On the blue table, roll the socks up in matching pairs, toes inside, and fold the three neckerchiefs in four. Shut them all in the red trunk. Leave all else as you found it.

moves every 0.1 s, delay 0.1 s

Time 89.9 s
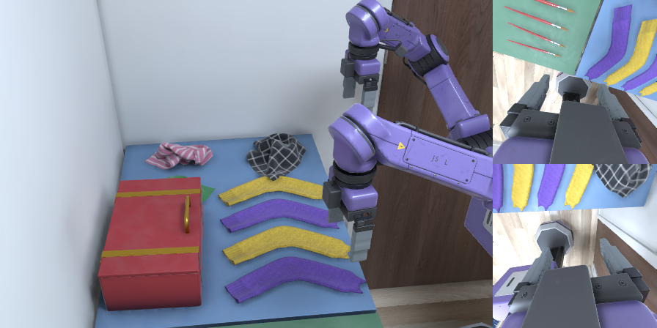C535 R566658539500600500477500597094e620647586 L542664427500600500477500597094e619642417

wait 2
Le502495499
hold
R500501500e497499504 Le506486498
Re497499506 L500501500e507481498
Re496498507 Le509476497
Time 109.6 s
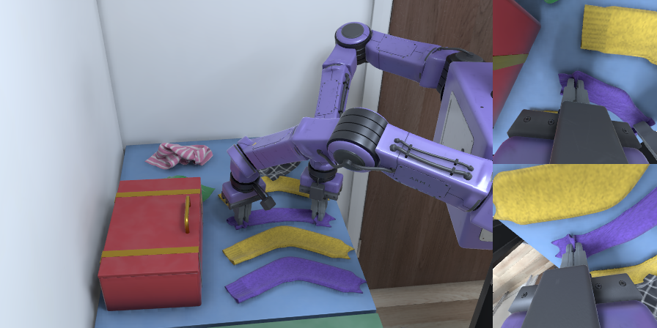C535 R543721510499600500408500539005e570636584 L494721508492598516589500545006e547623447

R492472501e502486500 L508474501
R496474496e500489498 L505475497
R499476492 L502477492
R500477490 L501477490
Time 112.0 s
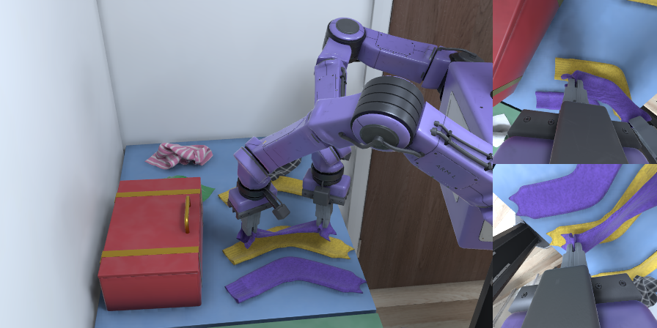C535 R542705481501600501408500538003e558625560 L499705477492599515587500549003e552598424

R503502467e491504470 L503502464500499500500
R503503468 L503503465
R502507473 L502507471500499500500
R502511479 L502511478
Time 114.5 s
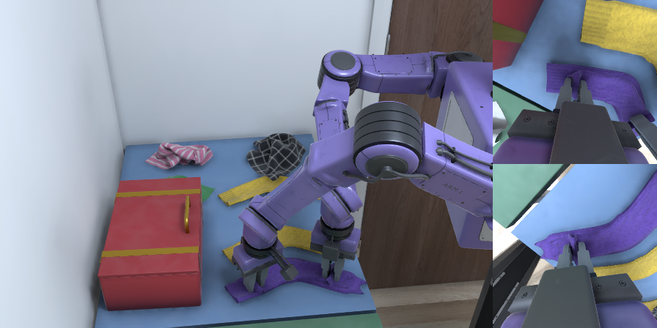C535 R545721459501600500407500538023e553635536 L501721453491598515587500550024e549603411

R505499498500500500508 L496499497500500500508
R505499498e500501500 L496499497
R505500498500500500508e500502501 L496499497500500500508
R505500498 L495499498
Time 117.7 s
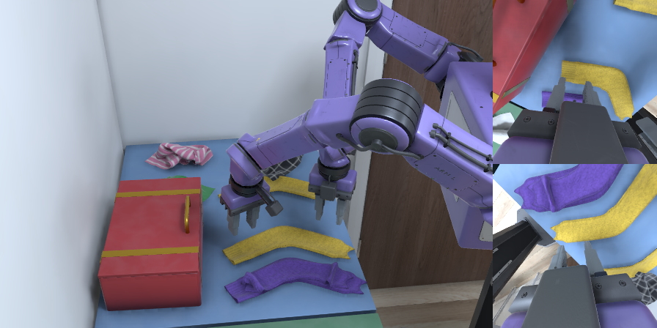C535 R545702485501600500407501537036e565602553 L495702479491598515587500550036e551600424

hold
hold
hold
R500500500
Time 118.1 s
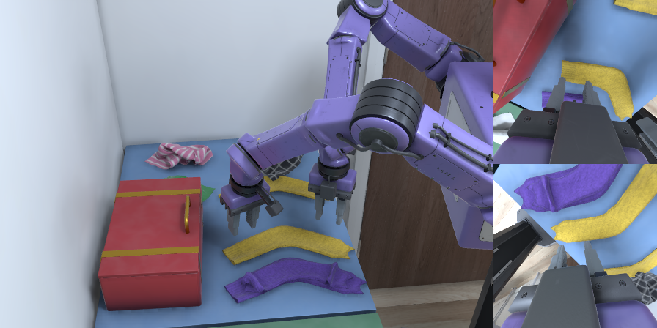C535 R545702485501600500407501538036e566601552 L495702479491598515587500550036e551600424

R500500502 L500500502
R499502513501500500500 L499502514502500501500
R498503527 L499503528504500502500
R497505537502501499500 L498505539505501503500
R497505542502501499497 L498505544506501503500
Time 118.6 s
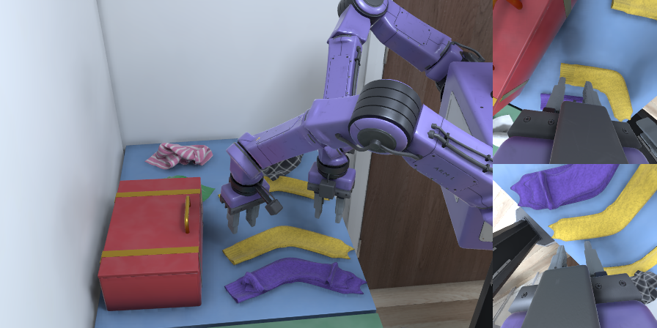C535 R545702489501600501407501538036e567601557 L495703484490598517587500550036e550602428

R497505543503501499500 L498505545506501504500
R498505543503501499500e511502529 L498505544507501504500
R497505543503500499500 L498505545507501504500
R498505543503501499500 L498505545507501504500
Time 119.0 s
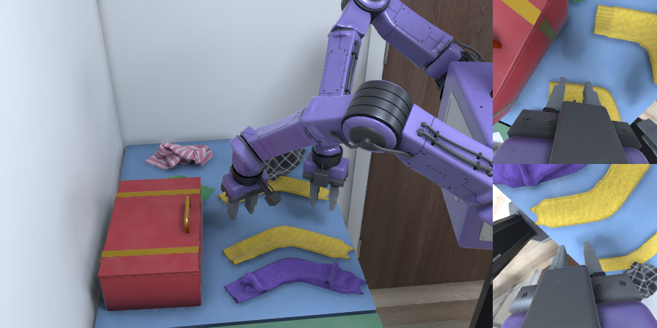C535 R544704503502600504408501539033e571601566 L494704498487596524587500549036e549606435

R497505543503500499500 L499505545507501504500
R497505543503501499500e514505527 L499504545507501504497
R497505543 L499504544507501504500
R497506542503501499500 L498505544506501503500
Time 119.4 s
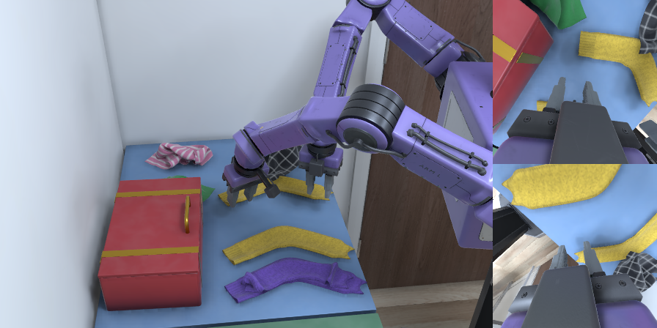C535 R543706517503600506408501539033e575603575 L493706512483594531588500548033e549611442

R498511538502500499500 L498511539505501502500
R498517533 L498517534
R498522529 L497521529e498534518
R497525526 L497523526e498537516
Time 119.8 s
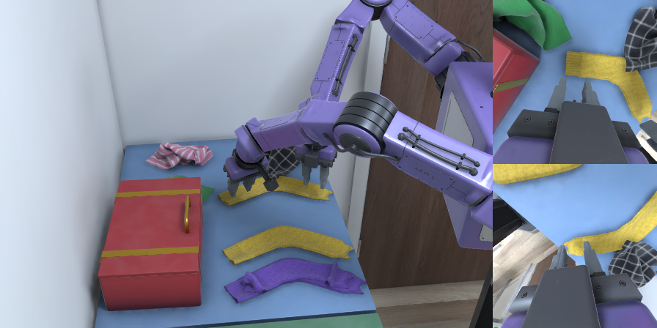C535 R542709529504600508408501539033e578605581 L493709525482592535588500547033e549620449

R497525526 L497523526e499541516
R497524524 L498523524e501542516
R498517518 L498517517e502532512
R500510510 Le502517506
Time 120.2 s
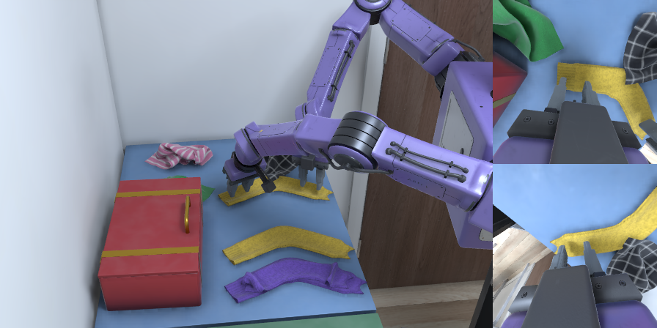C535 R541717537505600508408501539033e578610585 L492717533482592536589499547033e549633453

L499503503
L500500501500500501500
hold
hold
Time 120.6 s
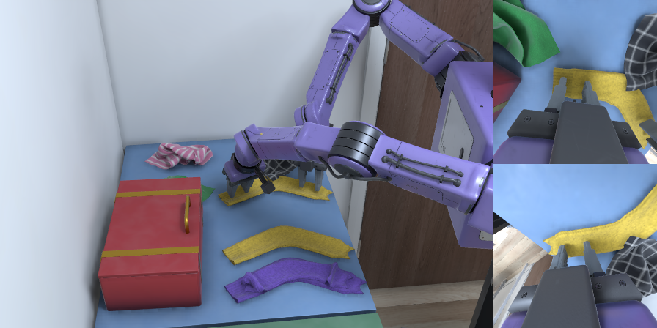C535 R541719539504600508408501539033e579610585 L492718534481591536588500547033e550635454

R500501500 L500501500
R500503500 L500503499
R500505499 L500505499e499505498
R500506500 L500507499e497509496
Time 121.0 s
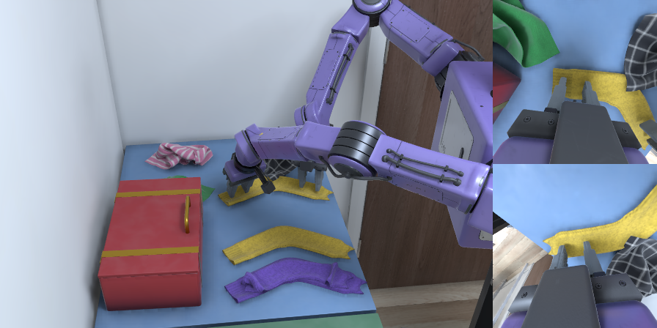C535 R541719539504600508408501539033e578611585 L492719534481591536588500547033e550635454

R500507500 L500507500
R499507500 L500507500
R499507500 L500507500
R500507500 L500507500
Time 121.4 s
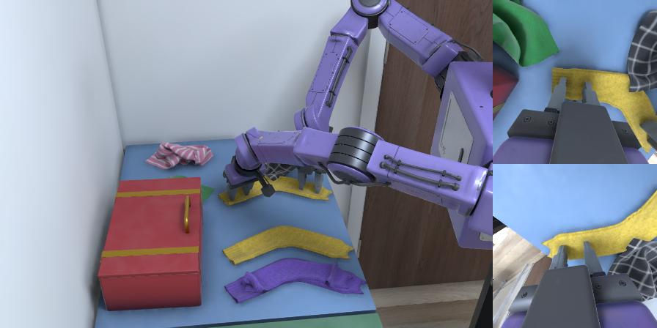C535 R541722539504600508408501539033e577612584 L492721534481591536588500547033e549638453

R500499500 L500500500 B500500500
hold
hold
hold
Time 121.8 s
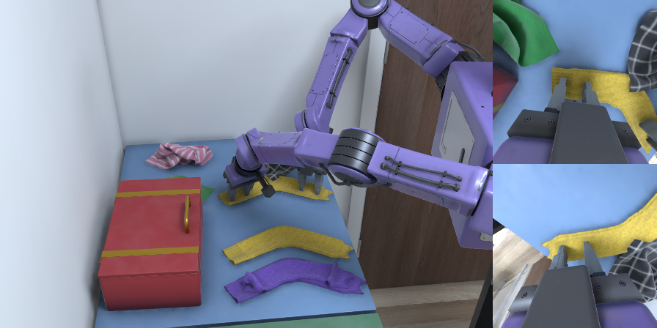C535 R541722539504600508408501539033e577612584 L492721534481591536588500547033e549638454

hold
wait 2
R500501500 L500501500
R500502500500500500490 L500502501500500500490
R498503501500500500490 L501502502500500500490
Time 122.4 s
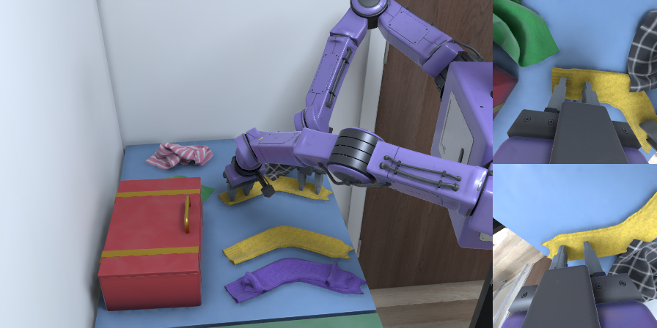C535 R541722539504600508408501539032e577612584 L492721534481591536588500547029e549638454

R496503502500500500490 L503502502500500500490
R495503502500500500490 L504502503500500500490
R495504502500500500490 L505503503500500500491
R495503502500500500495 L505503503500500500495
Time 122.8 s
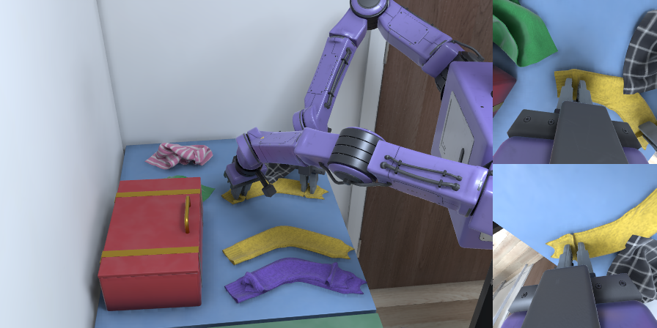C535 R540722539504600508408501539012e577612584 L492721535481591536588500547010e549637454

R495503503500500500494 L505503503500500499495
R495503503 L505503504
R495503503 L505503504
hold
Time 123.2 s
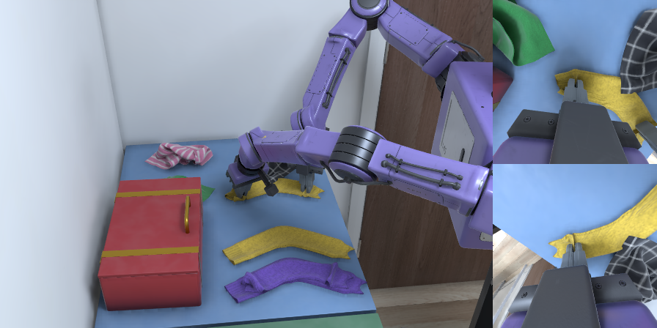C535 R538722540504600508408500539004e577613584 L494721536481591536588500547004e550637454

L503503502500500500500
hold
hold
hold
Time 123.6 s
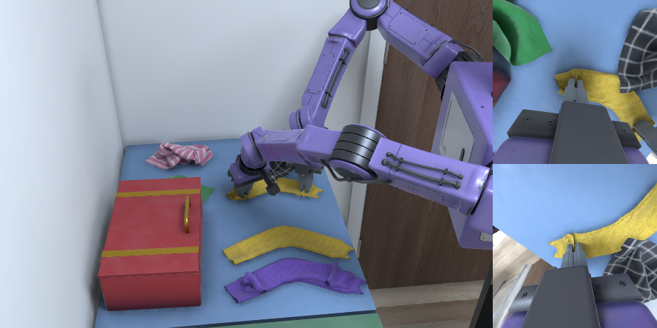C535 R538722540504600508408500539004e577613584 L494721536481591536588500547004e550636455

R499497499 L501499498
R499491497 L502494496
R499485494 L503489493e494486489
R500481492 L504484491e493482486
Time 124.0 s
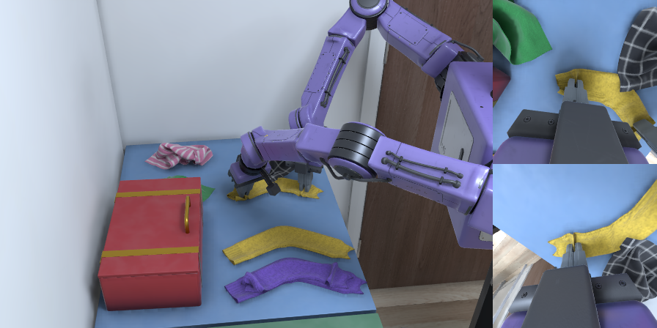C535 R537721539504600508408501539004e577612584 L495720536481591536588500547004e550635454

R501481487 L504484487
R501484483 L503485483
R502487479 L502488479
R502488477e494493487 L502489477
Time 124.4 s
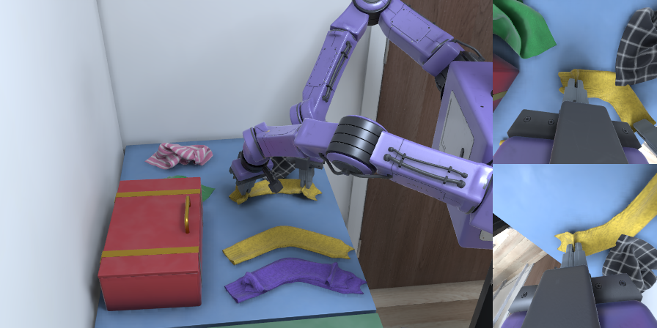C535 R538715535504600508408500539004e577608581 L496715530481591536588500547004e547627448

R503488476e494493487 L503488476
R503488476e494494487 L503488476
R503488476e494493486 L503488476
R503489478e495493487 L503489478
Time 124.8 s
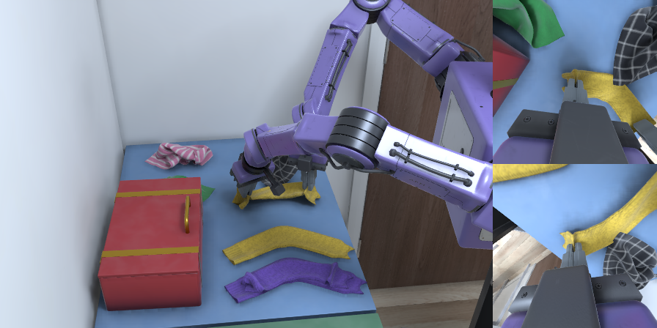C535 R539711527504600508408500539004e575605577 L497711523481591536588500547004e546619441

R502492484e496495490 L502492484
R501496491e498498494
Re499500498
hold
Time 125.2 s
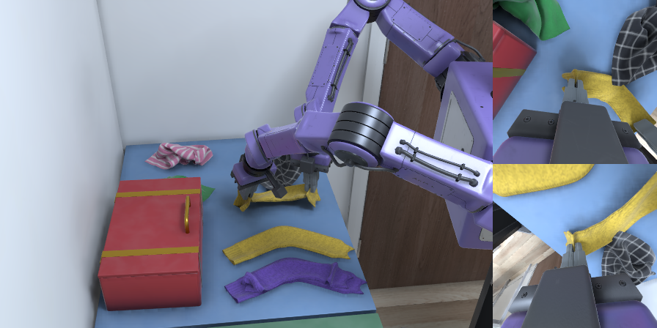C535 R539709523504600508408500539004e574604575 L497709519481591536588500547004e546616438

hold
hold
hold
R501494492 L501494492498500499500
R502488484499500501500 L502488484497500498500
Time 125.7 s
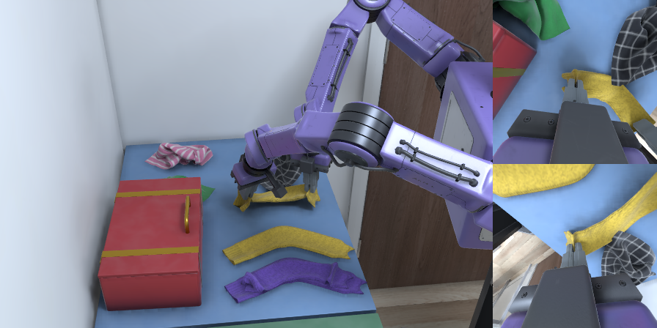C535 R539709523504600508408501539004e574604574 L497709519481592535588500547004e546616438

R502483477 L502483477496499497500
R503482474498500501500 L503482474496499497500
R503482473 L503482473495499497500
R503483475498500501500e499493491 L503483475495499498500
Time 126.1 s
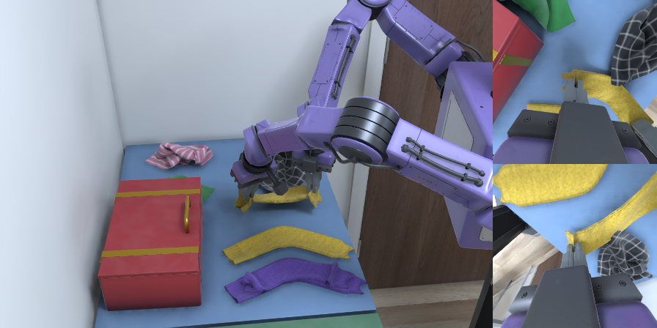C535 R540704515503600507408500539004e574601571 L498704511483594531588500548004e547610433

R502487482 L502487482
R502493490499500500500
L501497496499500499500
hold
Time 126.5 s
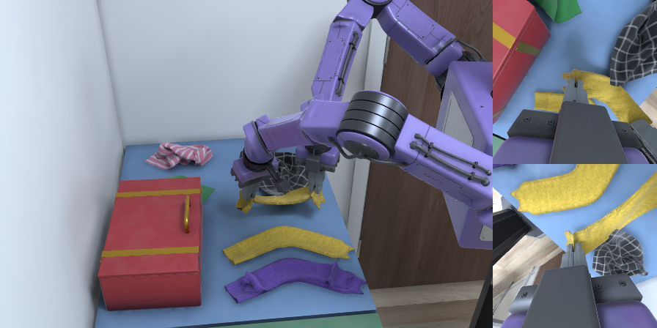C535 R540700510503600506408500539004e573600569 L499700506484595528588500548004e548607430

hold
hold
R500500500 L500500500
R500502496 L500502496
R501506488499500500500 L499507488499500499500
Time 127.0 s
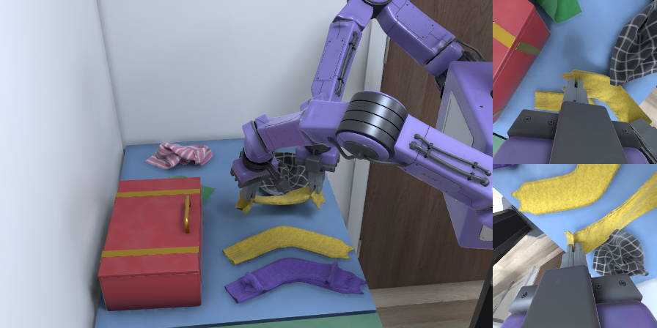C535 R540700510503600505408500539004e573600569 L499701506485595528588500548004e548607430

R502510479499500501500 L499511480498500499500
R503513474498499501500 L499513475497499499500
R503514472 L499514473497499499500
R504514472498499501500 L499514474497499499500
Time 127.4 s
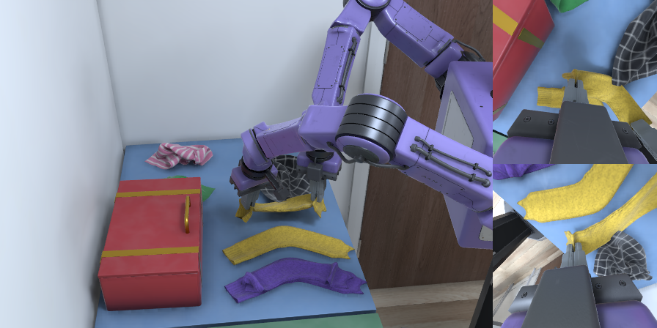C535 R541704503502600504408500539004e570601563 L498704499486596526587500549004e547607427

R503514473 L499514474497499498500
R503514473498500501500e488509480 L499514474
R503514472498500501500e488510481 L499514473497500498500
R504514472498499501500 L500514474497500498500
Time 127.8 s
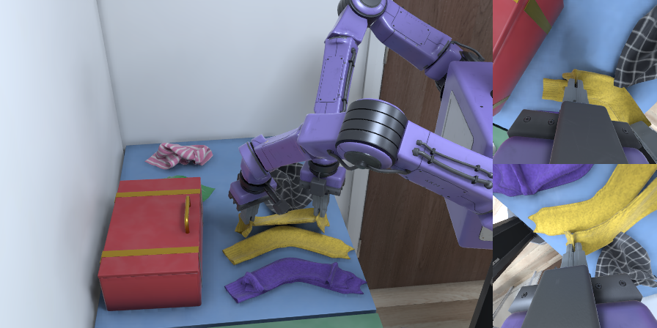C535 R542709495501600502408500539004e566603556 L498709491487597523587500550004e546608423

R503514476498499501500 L500514477
R501514483 L501514484
R500514489 L502513490
R499514493 L503513494
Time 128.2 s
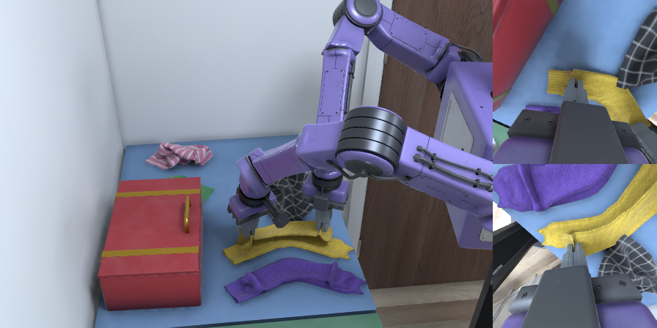C535 R543713488501600501407500538004e563606550 L498713485489597521587500549004e545609421

R498514495 L504513495e497506498
R498514496 L504514495
R498514496 L503514495
R498514495 L503514495
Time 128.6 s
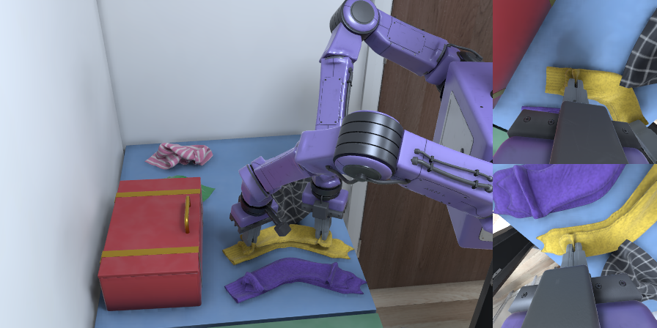C535 R542717487501600501407500538004e561608548 L499717484489597521587500550004e545610420

R499512496 L503511496
R499508497 L502507498
hold
hold
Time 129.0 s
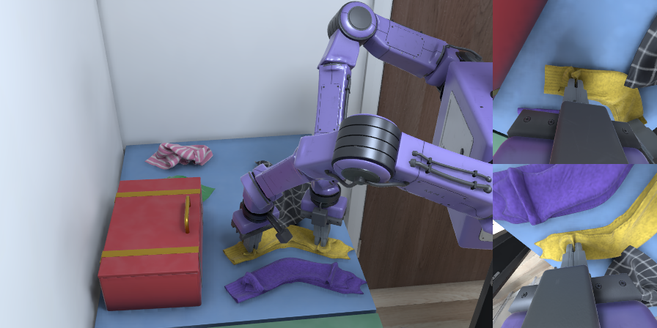C535 R542721485500600501407500538004e560610546 L500720483488597521587500550004e544612420

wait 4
R500501500 L500501500
hold
R501502500500500500509 L500501500500500500509
R502501499 L498501499
R505501498500500500513 L496501498500500500509
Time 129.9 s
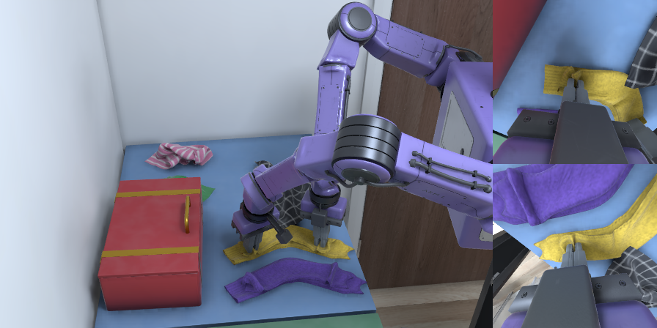C535 R542721485500600501407500538013e559611546 L500721483488597521587500550013e544612421

R506500498 L494500497
R507500497500500500509 L494500497500500500509
R507500497 L493500497
R507501497500500500509 L493500497500499500510
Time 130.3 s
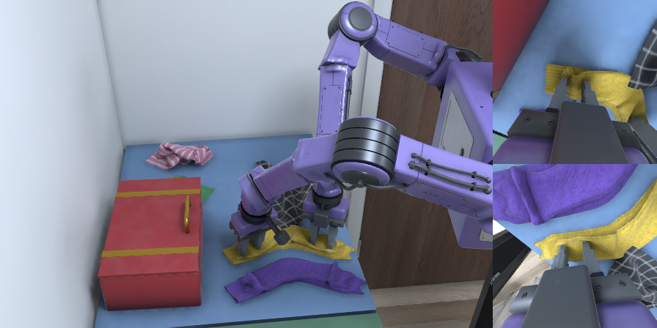C535 R543721485500600501407500538031e560610545 L498721482489597521587500549031e544613420

R507501497 L493501497
R507501497 L494501497
L495501498
hold
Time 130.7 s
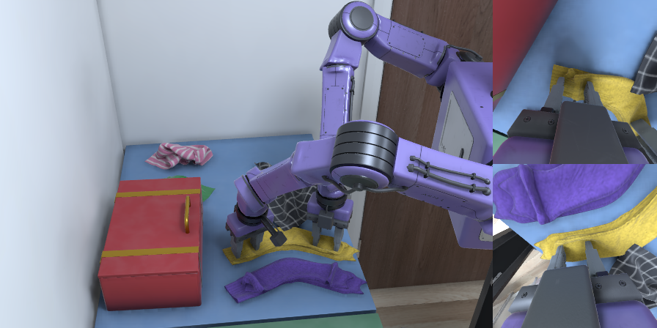C535 R546721484500600501407500538039e560609543 L496721481489597521587499550041e543614419

hold
hold
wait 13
R500491500 L500491500
R500481500 L500481500
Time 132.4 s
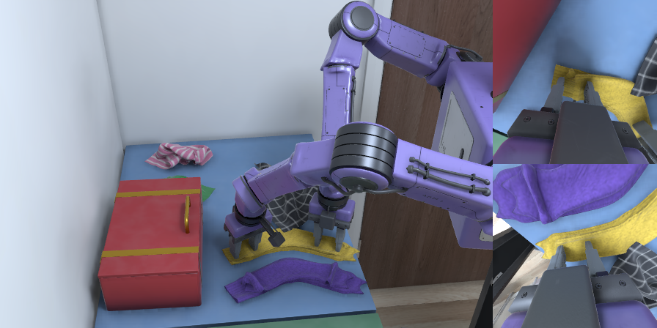C535 R546721484500600501407500538039e560609543 L495721481489597521587500550041e543614419

R500472500 L500473500500501501500
R501470502 L501471500500501501494
R497472512499499500500e510488522 L506477502501501501496
R493476523499498500500e511491532 L510485503501501501493
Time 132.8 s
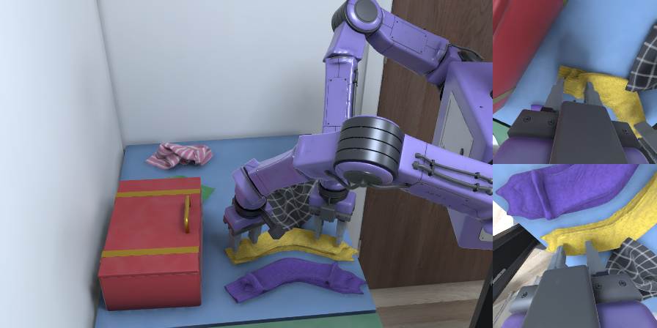C535 R546713484500600501407500538040e563604547 L496713481488597521587500549035e545609417

R489479533500496500500e512494538 L514493505502502501500
R487480538500496500500 L515496506502503501496
R488481539500496499500 L517497506
R488481539500496499500 L517496506502503500496
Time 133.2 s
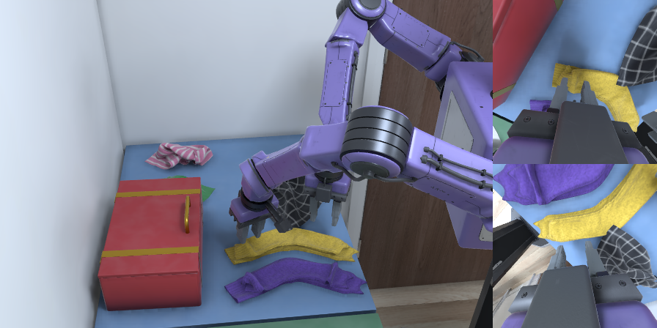C535 R543706494500600500406500534040e567602559 L500710482487596523588500548028e547605417

R488481539501496500500 L517497506
R488481539501496500500 L516497506502503501496
R487480539500497500500e520500533 L516497506
R487482539500496500500e520503533 L518497506502503501495
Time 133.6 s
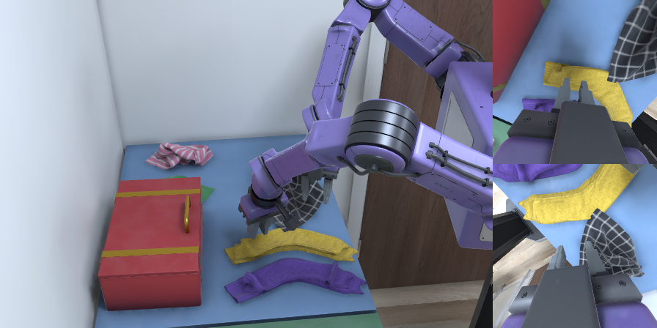C535 R539701505500600500405500531040e572601568 L504709484487596525589500545020e548603417

R485487543500495500500e519507533 L520499509502503501500
R483493546501494500500e517510531 L523502512502504501495
R480497549501493500500e516513530 L526504514503505501500
R479500550501493500500e515515528 L527505516503505501497
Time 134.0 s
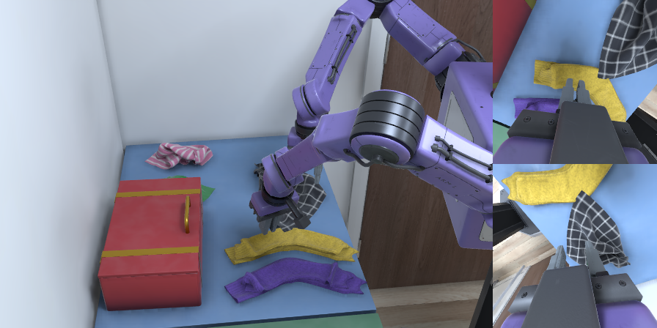C535 R534696520500600500403500525040e579604581 L511709487487595527591500542010e550600419

R480500550500493500500 L527505516503506501500
R481500548500493500500 L526505515503505501500
R486500535 L519503511
R492500520 L511502506501502500500
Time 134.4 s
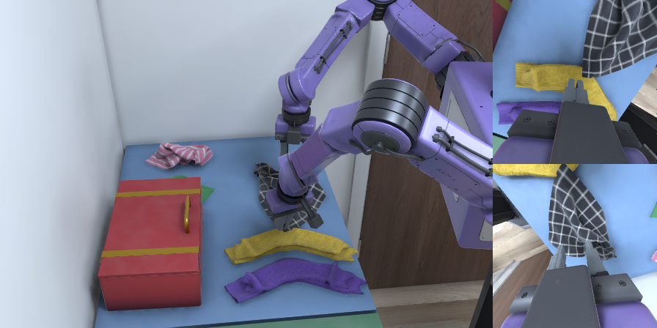C535 R527696536500600499401500517040e584608589 L520711492487594531593500537005e552598423

hold
hold
hold
hold
